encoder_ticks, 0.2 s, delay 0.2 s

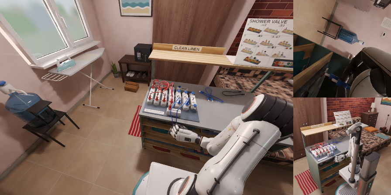R joints 32 39 136 55 91 77, 499 47 806, 86 42 -28, -44 90 -3, 0, tips 24 50 154, 26 80 156, 9 62 98, -14 57 88, -30 57 79. Torso joints 470. Base. Head 14 43. Camera 21 175 1541, 71 17 -69, 23 -97 0
2414,2487,3591,2677,3087,2927,0,24,50,154,26,80,156,9,62,98,-14,57,88,-30,57,79,470,0,0,2048,2202,2542

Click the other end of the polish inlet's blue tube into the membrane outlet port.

2418,2488,3592,2673,3087,2926,0,26,63,148,28,68,150,9,62,91,-15,58,83,-30,58,74,470,0,0,2048,2202,2542
